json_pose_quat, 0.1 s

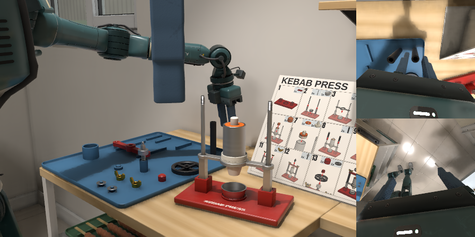R 378 -325 383, 0 0 -100, 0 -100 0, 110. L 559 516 118, 15 8 -99, 46 -89 0, 34. Base. Camera 376 -652 425, 3 97 -24, 100 -3 -2
{"right": {"position": [0.378, -0.325, 0.383], "rotation": [0.000, 1.000, -0.001, 0.000], "gripper": 0.110}, "left": {"position": [0.559, 0.516, 0.118], "rotation": [0.021, -0.968, -0.236, -0.080], "gripper": 0.034}, "base": [0.000, 0.000, 0.000]}

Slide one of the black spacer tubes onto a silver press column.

{"left": {"position": [0.559, 0.516, 0.104]}}
